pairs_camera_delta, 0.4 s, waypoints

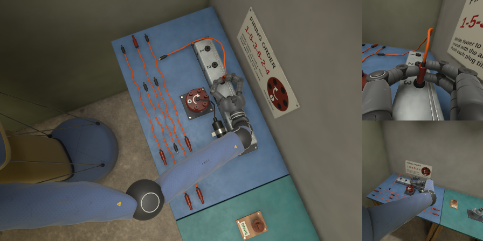R 193 -198 1076, -26 -91 31, 96 -29 -6, 10, tips 0 -18 158, 15 15 159, -15 14 159. Base. Camera 1121, 0 -18 -98

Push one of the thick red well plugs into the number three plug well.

position x=-2 y=+4 z=+18 rotation rx=+0.0 ry=-0.2 rz=+0.1 grip=-10 thumb thumb_x=+0 thumb_y=+19 thumb_z=-12 index index_x=+0 index_y=-16 index_z=-8 middle middle_x=+0 middle_y=-17 middle_z=-10
